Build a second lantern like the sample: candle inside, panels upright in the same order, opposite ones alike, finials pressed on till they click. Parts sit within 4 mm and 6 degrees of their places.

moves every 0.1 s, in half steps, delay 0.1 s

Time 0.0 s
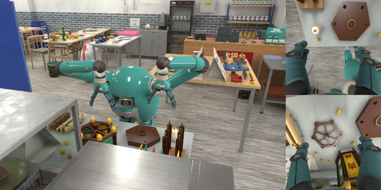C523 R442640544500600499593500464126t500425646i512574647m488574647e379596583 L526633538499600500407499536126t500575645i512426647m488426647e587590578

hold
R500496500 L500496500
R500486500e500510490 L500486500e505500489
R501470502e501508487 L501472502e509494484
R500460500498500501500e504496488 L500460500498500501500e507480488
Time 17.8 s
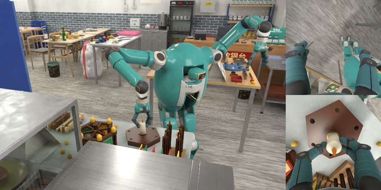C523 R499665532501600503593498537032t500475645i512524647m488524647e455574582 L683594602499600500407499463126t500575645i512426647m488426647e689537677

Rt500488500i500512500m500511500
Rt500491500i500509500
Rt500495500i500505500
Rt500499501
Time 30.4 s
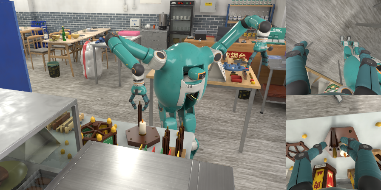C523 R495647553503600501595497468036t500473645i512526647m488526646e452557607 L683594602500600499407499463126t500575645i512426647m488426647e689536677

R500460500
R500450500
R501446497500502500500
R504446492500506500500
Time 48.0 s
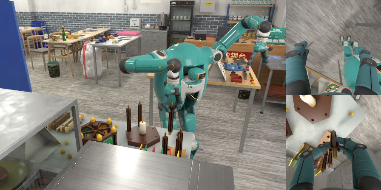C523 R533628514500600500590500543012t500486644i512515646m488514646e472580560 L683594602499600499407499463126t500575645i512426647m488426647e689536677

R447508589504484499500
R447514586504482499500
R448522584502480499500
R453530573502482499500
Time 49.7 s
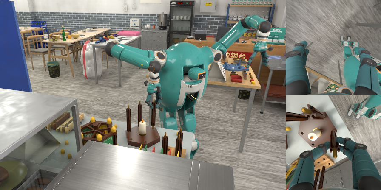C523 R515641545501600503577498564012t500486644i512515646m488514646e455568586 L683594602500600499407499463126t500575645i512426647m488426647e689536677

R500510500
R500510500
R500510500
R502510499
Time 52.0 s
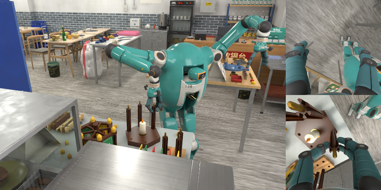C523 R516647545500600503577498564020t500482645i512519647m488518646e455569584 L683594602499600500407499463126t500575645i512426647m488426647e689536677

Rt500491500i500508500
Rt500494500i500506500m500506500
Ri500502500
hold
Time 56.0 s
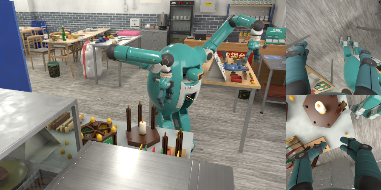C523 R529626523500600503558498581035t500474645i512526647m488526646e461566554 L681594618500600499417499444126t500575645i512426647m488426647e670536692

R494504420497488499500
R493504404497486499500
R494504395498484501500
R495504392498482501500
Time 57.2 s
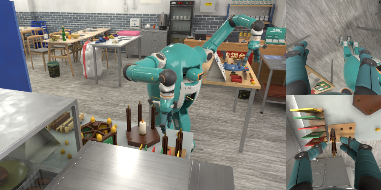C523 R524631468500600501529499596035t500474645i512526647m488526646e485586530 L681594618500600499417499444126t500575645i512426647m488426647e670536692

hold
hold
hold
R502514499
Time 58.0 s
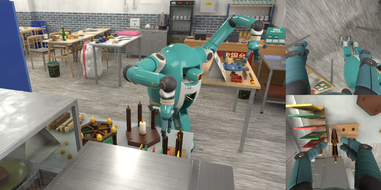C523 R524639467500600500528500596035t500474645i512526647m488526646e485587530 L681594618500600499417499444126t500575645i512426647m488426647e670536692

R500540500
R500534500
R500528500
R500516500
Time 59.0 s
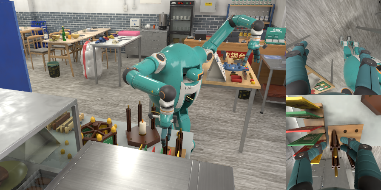C523 R524647467500600500528500596031t500476645i512524647m488524646e484591530 L681594618500600499417499444126t500575645i512426647m488426647e670536692

Rt500504501i500495500m500495500
Rt500504501i500495500m500495500
Rt500504500i500495500
Rt500505500i500495500m500495500
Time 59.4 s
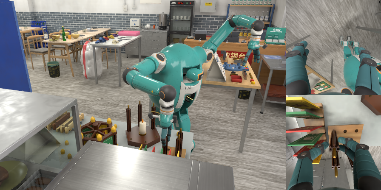C523 R524647467500600500528500596021t500480646i512518647m488518646e484591530 L681594618500600499417499444126t500575645i512426647m488426647e670536692

Rt500506500i500495500m500495500
Rt500501500i500499500m500499500
Rt500513494i500490496m500490496
Rt500525486i500480490m500481491
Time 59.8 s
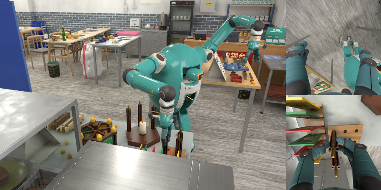C523 R524647467500600500528500596017t500482646i512516647m488516647e484591530 L681594618500600499417499444126t500575645i512426647m488426647e670536692

Rt500533480i500474486m500474487
R500494500t500531482i500475487
R500484500i500475488m500475488
R500476500
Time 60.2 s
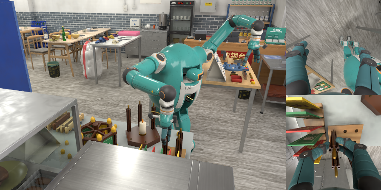C523 R524646467500600500528500596012t500485644i512514646m488515646e484590530 L681594618500600499417499444126t500575645i512426647m488426647e670536692

R500474500
R500474500
R502476499
R500482500
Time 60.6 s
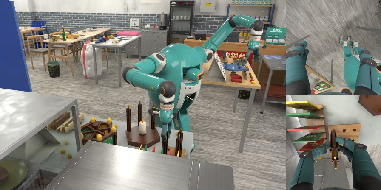C523 R524641467500600500528500596012t500485644i512514646m488515646e485588530 L681594618500600499417499444126t500575645i512426647m488426647e670536692

hold
hold
hold
R498484504500506500500
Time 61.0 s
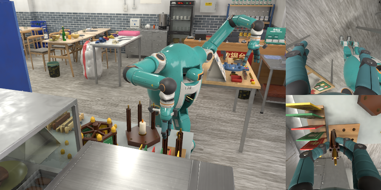C523 R524639467500600500528500596012t500485644i512514646m488515646e485588530 L681594618500600499417499444126t500575645i512426647m488426647e670536692

R489468512500512500500
R472462533500518500500
R454464553500520500500
R441470569502520499500
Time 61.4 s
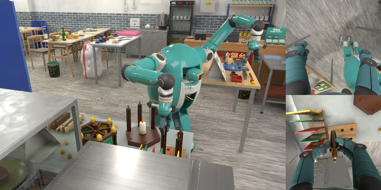C523 R520633472500600500538500593012t500485644i512514646m488515646e477583535 L681594618500600499417499444126t500575645i512426647m488426647e670536692

R434480578502520499500
R432486582502520499500
R432492582502522499500
R432498585503524501500
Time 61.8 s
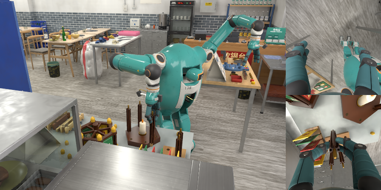C523 R506629489500600500551500586012t500485644i512514646m488515646e462568553 L680594618500600499417499444126t500575645i512426647m488426647e670536692

R433504584504524499500e469422593
R432510582503522498500e478432592
R433518579502520499500
R442528568502520499500
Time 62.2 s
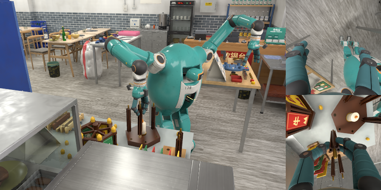C523 R492630507501600501565499576012t500485644i512514646m488515646e457552573 L681594618500600499417499444126t500575645i512426647m488426647e670536692

R450536555502518499500
R467538534503514501500m500474487
R486532515501510502500
R498518504
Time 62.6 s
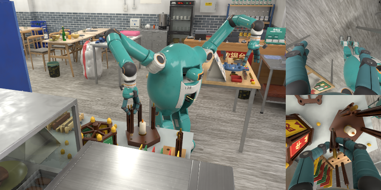C523 R483638518501600502574498567012t500485644i512514646m488515646e457548580 L681594618500600499417499444126t500575645i512426647m488426647e670536692

R500506500
hold
hold
hold
R500504500
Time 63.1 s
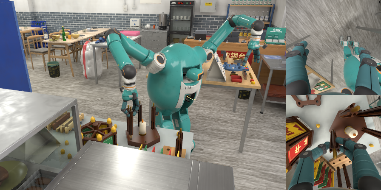C523 R483639518501600502575498566012t500485644i512514646m488515646e457549579 L681594618500600499417499444126t500575645i512426647m488426647e670536692

R500508500
R500510500
R500510500
R500510500
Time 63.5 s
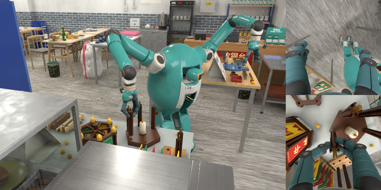C523 R483641518501600502575498566012t500485644i512514646m488515646e457549578 L681594618500600499417499444126t500575645i512426647m488426647e670536692

R500510500
R500510500
R500510500
R500510500
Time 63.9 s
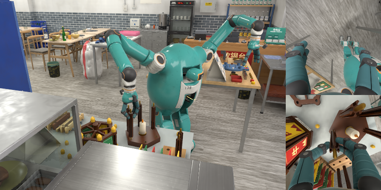C523 R483643518501600502575498566012t500485644i512514646m488515646e457550577 L681594618500600499417499444126t500575645i512426647m488426647e670536692

R500510500
R500510500
R500510500
R500510500
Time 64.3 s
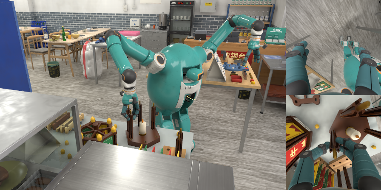C523 R483646518501600502575498566012t500485644i512514646m488515646e457550576 L681594618500600499417499444126t500575645i512426647m488426647e670536692

R500510500
hold
hold
R500502500t500522489i500481492m500479491
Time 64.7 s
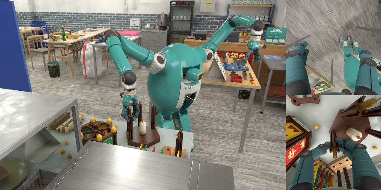C523 R483647518501600502575498566014t500484645i512514646m488516646e457551576 L681594618500600499417499444126t500575645i512426647m488426647e670536692

Rt500508497i500493498m500493498
Rt500499500i500501500m500501500
Rt500498500i500502500m500502500
R500502500t500498500i500503500m500503500
Rt500497500i500504500m500504500
Rt500491500i500510500m500508500
Rt500491500
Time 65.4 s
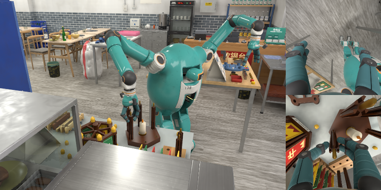C523 R483647518501600502575498566024t500479645i512520646m488521646e457551576 L681594618500600499417499444126t500575645i512426647m488426647e670536692

Rt500494500i500506500
hold
R500498500
R500484500t500500501
R500468500
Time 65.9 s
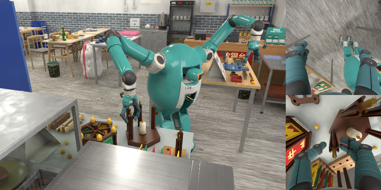C523 R483647518501600502575498566035t500473645i512525646m488526646e457550576 L681594618500600499417499444126t500575645i512426647m488426647e670536692

R500456500
R502450499
R503448498500502500500
R508450494500506500500
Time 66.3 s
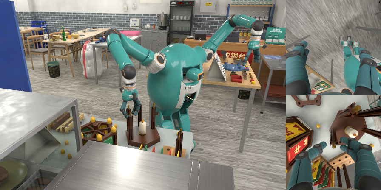C523 R483637518501600502575498566035t500473646i512525646m488526646e457548581 L681594618500600499417499444126t500575645i512426647m488426647e670536692

R529454478500510500500
R551462461500514500500
R567474450500516500500
R576480444500518500500
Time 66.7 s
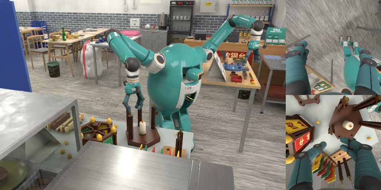C523 R491627512501600501580498560035t500473646i512525646m488526646e458551574 L681594618500600499417499444126t500575645i512426647m488426647e670536692

R580488443500518500500
R583492444498518501500
R583498444498516501500
R586500445498516501500
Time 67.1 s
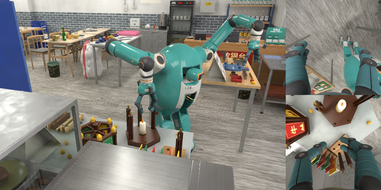C523 R508625499501600501588499548035t500473646i512525646m488526646e461567554 L681594618500600499417499444126t500575645i512426647m488426647e670536692

R586504445498516501500
R584506446498516501500e570572419
R585508447498518501500e580554429
R583512448498518501500e583542441
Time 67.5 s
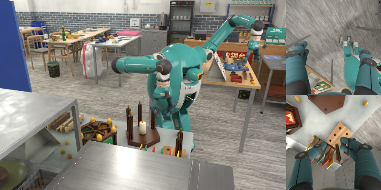C523 R527626487500600501593499537035t500473646i512525646m488526646e476583535 L680594618500600499417499444126t500575645i512426647m488426647e670537692

R573514455498516501500
R559520462498512501500
R538528477498510501500
R517522489497508499500
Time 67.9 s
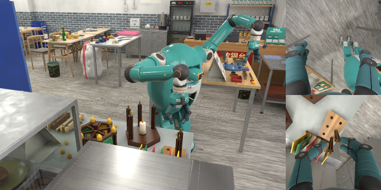C523 R541629478499600501597500526035t500473646i512525646m488526646e490589528 L681594618500600499417499444126t500575645i512426647m488426647e669536692

R505512497
hold
R500502500
hold
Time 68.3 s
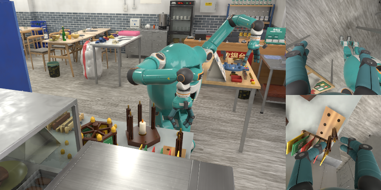C523 R543632477500600500597501523035t500473646i512525646m488526646e490590527 L681594618500600499417499444126t500575645i512426647m488426647e669536692

R500502500
R500512500
R500526500
R500536500
R500540500
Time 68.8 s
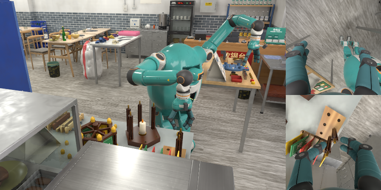C523 R543636477500600500597500523035t500473646i512525646m488526646e489592528 L681594618500600499417499444126t500575645i512426647m488426647e670536692

R500542500
R500540500
R499534498
R500526500
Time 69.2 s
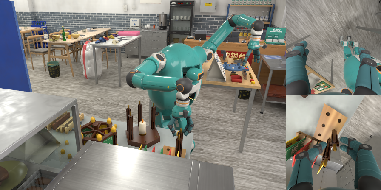C523 R543644477499600500597501524035t500473646i512525646m488526646e489595528 L681594618500600499417499444126t500575645i512426647m488426647e670536692

R500514500
hold
R500500500
hold
Rt500505500i500496500m500496500
hold
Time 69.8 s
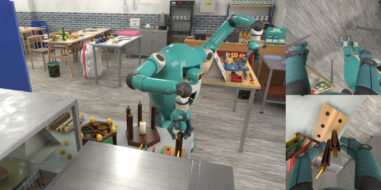C523 R543647477500600500597500524035t500473646i512525646m488526646e489596528 L681594618500600499417499444126t500575645i512426647m488426647e670536692

Rt500506500i500496500m500496500
Rt500506500i500496500m500496500
Rt500505500i500496500m500496500
Rt500505500i500496500m500496500
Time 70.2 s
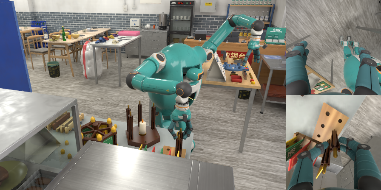C523 R543647477500600500597500524023t500481646i512521646m488521646e489596528 L681594618500600499417499444126t500575645i512426647m488426647e670536692

Rt500505500i500496500m500496500
Rt500503500i500495500m500496500
Rt500506498i500496499m500496499
Rt500519491i500486495m500486495
Rt500530482i500478489m500477489
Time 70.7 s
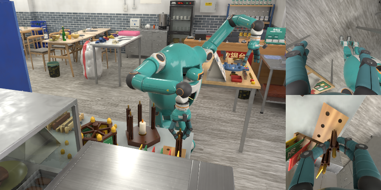C523 R543647477500600500597500524016t500484646i512517647m488518647e489596528 L681594618500600499417499444126t500575645i512426647m488426647e669536692

Rt500532480i500475488m500475488
R500498500t500531481i500474488m500474488
R500490500
R500480500t500530482
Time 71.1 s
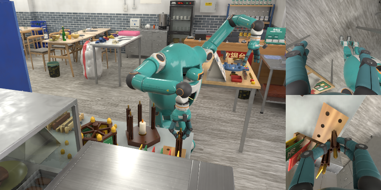C523 R543647477500600500597500524012t500487644i512516646m488517646e489596528 L681594618500600499417499444126t500575645i512426647m488426647e670536692

R500474500
R500472500
R500474500
R500478500
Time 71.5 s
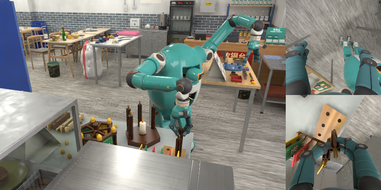C523 R543641477500600500597500524012t500487644i512516646m488516646e489594528 L681594618500600499417499444126t500575645i512426647m488426647e669536692

R499488498
hold
R500500500
hold
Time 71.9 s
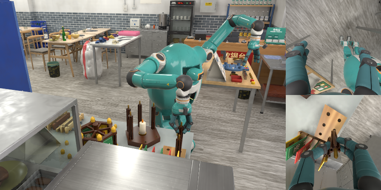C523 R543639477500600500597500523012t500487644i512516646m488516646e489593528 L681594618500600499417499444126t500575645i512426647m488426647e669536692

R501498502500498500500
R497486507502494499500
R492472513502488499500
R480462535500482500500
R469462562502478499500e442464529
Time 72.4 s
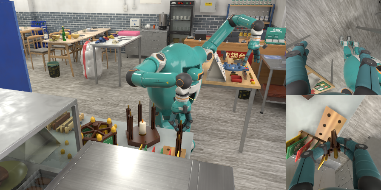C523 R541635479500600500595500530012t500487644i512516646m488516646e486590529 L681594618500600499417499444126t500575645i512426647m488426647e670536692

R458470581502480499500
R452478590502482499500
R450486594503482501500
R451492596503482501500
